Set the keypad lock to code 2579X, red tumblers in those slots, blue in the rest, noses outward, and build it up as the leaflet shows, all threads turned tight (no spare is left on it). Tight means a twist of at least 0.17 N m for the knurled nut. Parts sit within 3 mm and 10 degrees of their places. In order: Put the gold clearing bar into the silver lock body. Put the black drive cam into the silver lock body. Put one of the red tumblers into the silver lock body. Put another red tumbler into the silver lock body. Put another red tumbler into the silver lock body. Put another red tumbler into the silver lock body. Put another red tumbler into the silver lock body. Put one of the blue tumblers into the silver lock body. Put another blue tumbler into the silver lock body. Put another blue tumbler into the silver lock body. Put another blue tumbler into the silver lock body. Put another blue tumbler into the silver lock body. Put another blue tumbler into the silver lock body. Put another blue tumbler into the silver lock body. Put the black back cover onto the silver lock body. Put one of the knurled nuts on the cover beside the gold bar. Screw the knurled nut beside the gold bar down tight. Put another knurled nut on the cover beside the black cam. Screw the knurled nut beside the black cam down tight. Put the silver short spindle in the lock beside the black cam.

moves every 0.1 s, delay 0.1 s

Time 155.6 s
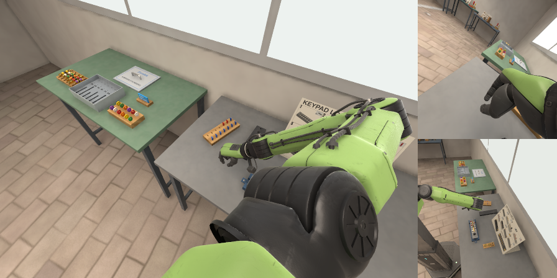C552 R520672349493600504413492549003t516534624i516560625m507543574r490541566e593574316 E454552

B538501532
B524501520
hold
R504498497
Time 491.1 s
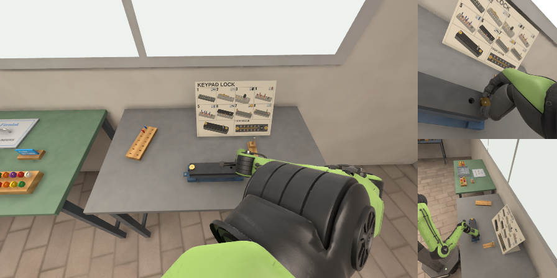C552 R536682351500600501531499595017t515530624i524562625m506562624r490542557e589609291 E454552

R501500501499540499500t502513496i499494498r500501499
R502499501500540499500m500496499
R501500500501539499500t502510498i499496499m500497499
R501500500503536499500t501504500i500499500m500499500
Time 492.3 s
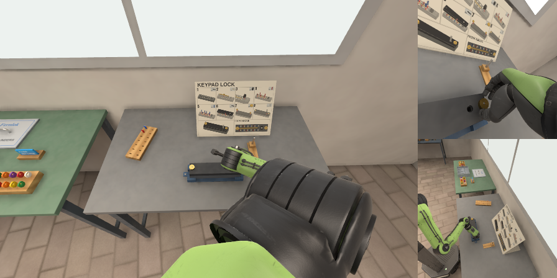C552 R536681352501600500558499582031t515524624i524569625m506569625r490541560e582616291 E454552

R499500499501456501500t500501500r500500504
R500500499500458501500
R500500500499459501500t500505500i500496500m500497500
R499500501498459500500t500505500m500496500
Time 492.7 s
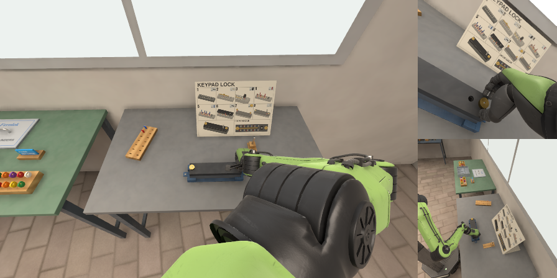C552 R536681351500600502496498600031t515523624i524570625m506570625r490540565e595597297 E454552

R498500500498458500500t500505500i499496500
R498502500501458499500t500504500i499496500m500496500
R499501499504459499500t500501499i499500500m500501500
R500501498507464499500t501506498i500499499m500499499r500500499
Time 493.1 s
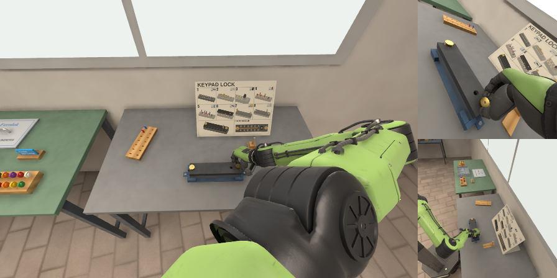C552 R536681351500600500446500584023t515528624i524565625m506566625r490540566e597581308 E454552

R500501498508473498500t501512496i500496498m500496498r500500497
R499500499503495500500t501515496i499493498m500494498
R499499501495516502500t500508498i499495499m500498499r500500497
R499500501492530503500t500509498i499494499m500499500r500500497
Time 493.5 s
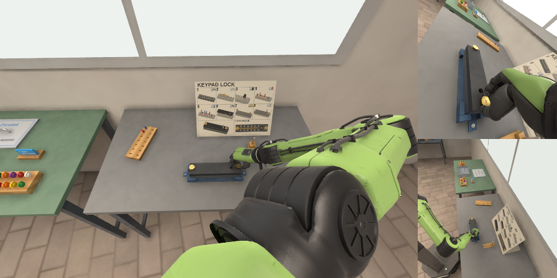C552 R536682351501600509416496554017t516532623i524565624m506562623r490540563e596580309 E454552

R499500502494536502500t502510497m500497499
R500499501497539502500t504511497r500500497
R500499500499539501500t505513496i499494498m500497499
R500499500501539501500t504515496i499492498m499496499r500501497
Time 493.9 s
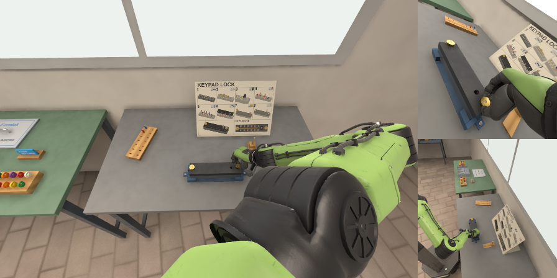C552 R536682351499600500450500587017t514531623i523564625m506562623r490541560e597584306 E454552

R500500500501538500500
R499500500501537499500r500501498
R499500501500538499500m500497499r500501499
R499500502499539499500r500501499
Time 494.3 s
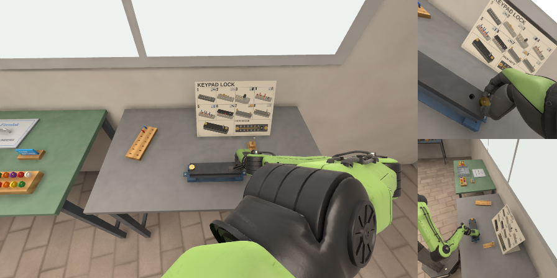C552 R536682351499600502503498600016t515532624i524564625m506561623r490542557e595600295 E454552

R499500502498539500500
R500500502499540500500t504513496i499494498m500498500
R500500502499540500500t504512496r500501500
R500500502500540499500t504512497m500499500
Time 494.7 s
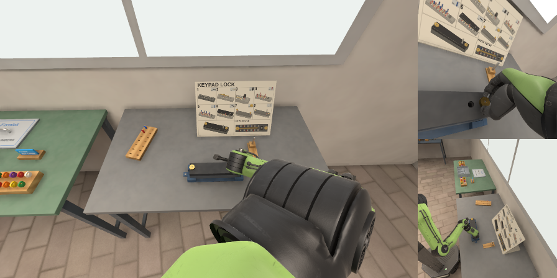C552 R536682351500600500557500582016t514531624i524563625m506561624r490543556e582617290 E454552

R501500502501540499500t503509498i499496499
R501500501503537499500t501503500i500499500
R501500501504531499500t500499500i500501500m500501500r500499500
R501500501503518499500t501498500i500502500m500502500
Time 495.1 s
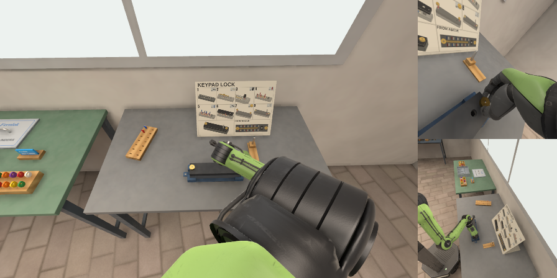C552 R536682351501600502592499539017t513530624i524563625m506561624r490543556e568626292 E454552

Rt502497500i500504500m500503500
R501500501500501500500t502496500i500505500m500504500
Rt502495500m500505500r500499504
Rt502495500m500505501r500498506
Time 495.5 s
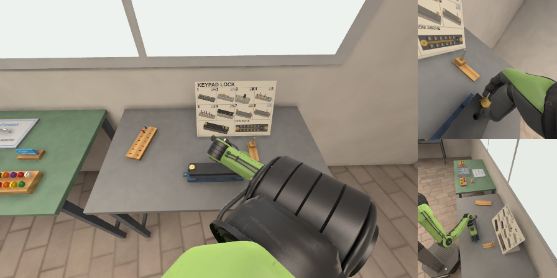C552 R536682351502600504597497523025t513527624i524567625m506565624r490542556e564627294 E454552

R501500501500498500500t501497500i500501500r500498506
R501499501498485500500t501499500r500499505
R501497501496470501500r500500504
R501497501497459501500m501501500
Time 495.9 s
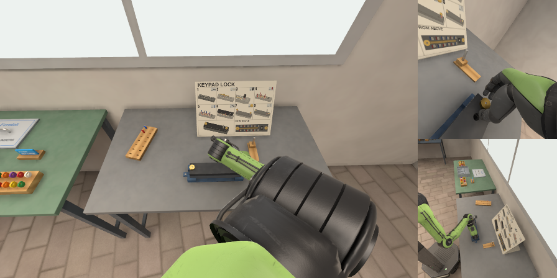C552 R536682351501600503595498531032t515523624i524570625m506570625r490540563e567626293 E454552

R500499501498454501500t500501500
R500500500500451500500r500500501
R499500500501451500500
R499500499501454500500
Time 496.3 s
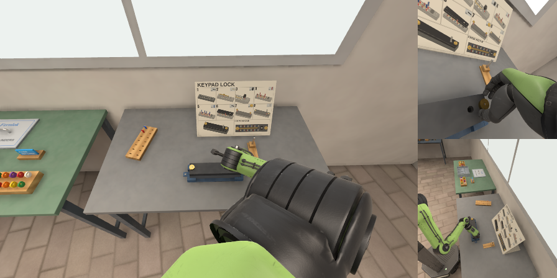C552 R536681352501600500557499582032t515523624i524570625m507570625r490540566e582616291 E454552

R500500499501457501500
R500500500500459502500
R500500500499460501500t500503500i500497500m500496500
R499500500498459500500t500504500i500496500m500495500
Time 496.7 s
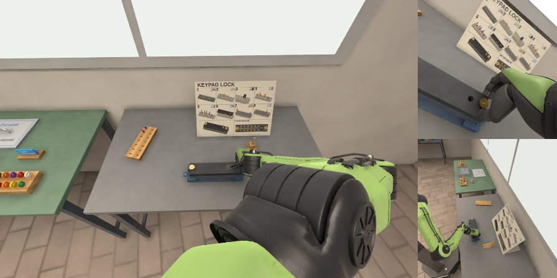C552 R536681352500600502496498600032t515523624i524570625m507571625r490540566e595597297 E454552

R498501501499459500500t500504500m500495500
R498502500501458499500t500504500i500496500m500495500
R499501499504459499500i500496500
R499500498507464498500t500503500
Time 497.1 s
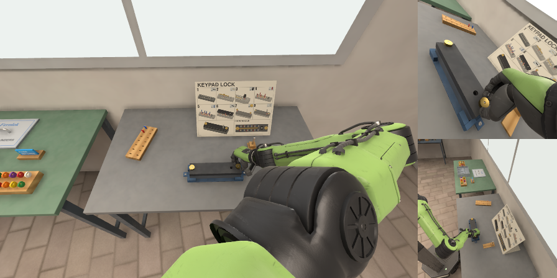C552 R536682352501600501440500580022t515528624i524565625m507564625r490540566e597581308 E454552

R499500498508473498500t500504499i499498499m499498499r500500499
R500500499502494500500t500511497i499496499m499496498r500500497
R501500501495515502500t500513496i499495498m500495497
R500500502493530503500t500509497i500496499m500496498r500500497
